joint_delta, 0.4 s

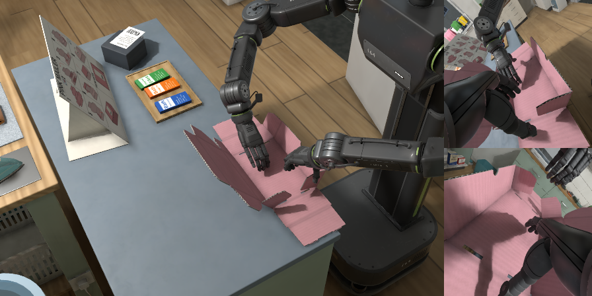R joints 66 39 -84 86 100 -52 -50, 515 -85 876, 0 1 -100, 6 100 1, 81, tips 13 -29 91, 18 110 90, 3 108 94, -11 111 88, -26 106 69. L joints 100 49 -114 106 113 -40 -36, 482 113 974, 0 1 -100, -19 98 1, 59, tips 13 -1 105, 18 -73 105, 3 -73 105, -10 -74 102, -23 -75 91. Torso joints 755. Base. Camera 1078 806 2089, -30 -59 -75, -87 50 -5

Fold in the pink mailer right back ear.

R508668542591575475465500t500498498i500501500m500502497r501501500l500500500 L459382494449461559559497t500497499i500500500m500500500r500500500l500500500 B500500500
